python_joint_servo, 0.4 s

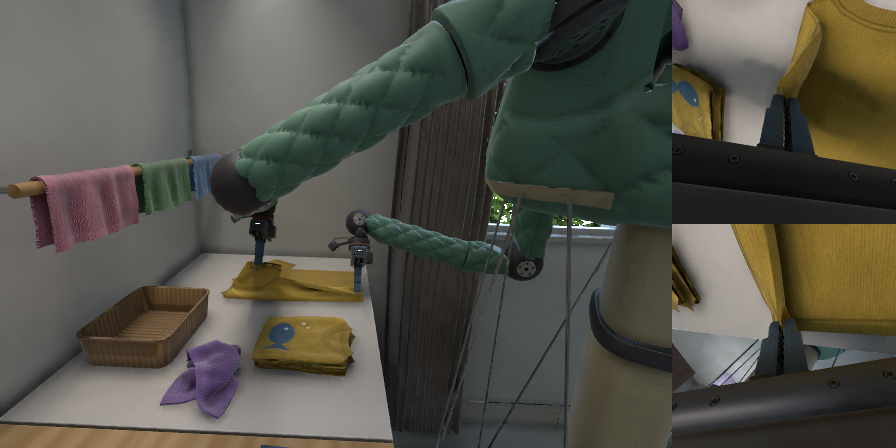R joints -1 6 -21 107 35 -106 -1, 511 -12 43, -25 41 -88, 46 -75 -48, 3. L joints 57 23 -80 75 58 -107 84, 782 135 111, -25 41 -88, 46 -75 -48, 4. Torso joints 936. Base. Camera 35 839 494, 53 -81 -25, -83 -56 3
right.servo_j([-0.011, 0.106, -0.372, 1.865, 0.609, -1.851, -0.019])
right.gripper.move(0.003)
left.servo_j([0.996, 0.394, -1.397, 1.310, 1.018, -1.876, 1.467])
left.gripper.move(0.004)
torso.move(0.936)
base.move(0.000, 0.000, 0.000)

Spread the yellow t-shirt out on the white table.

right.servo_j([0.008, 0.142, -0.350, 1.824, 0.763, -1.832, -0.024])
right.gripper.move(0.000)
left.servo_j([1.062, 0.252, -1.517, 1.098, 1.073, -1.893, 1.446])
left.gripper.move(0.006)
